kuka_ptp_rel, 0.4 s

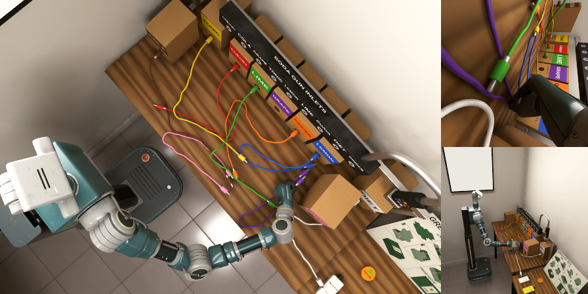R joints 16 49 1 68 92 -61 -133, 594 -464 15, 75 -17 -63, 12 98 -13, 0, tips 13 41 125, 17 50 125, 6 44 69, -10 40 62, -21 40 56. Torso joints 730. Base. Camera 390 -239 1338, 6 6 -100, 77 -63 1

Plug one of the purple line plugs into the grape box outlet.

PTP_REL {A1 0.08, A2 -0.05, A3 0.09, A4 -0.16, A5 -0.03, A6 0.15, A7 -0.46}
SET_thumb({thumb_x -1.5, thumb_y -19.8, thumb_z 7.7})
SET_index({index_x -3.6, index_y 20.7, index_z 8.3})
SET_middle({middle_x 0.0, middle_y 0.1, middle_z 2.3})
SET_ring({ring_x 0.1, ring_y -0.1, ring_z 1.8})
SET_little({little_x 0.7, little_y 0.0, little_z 1.7})
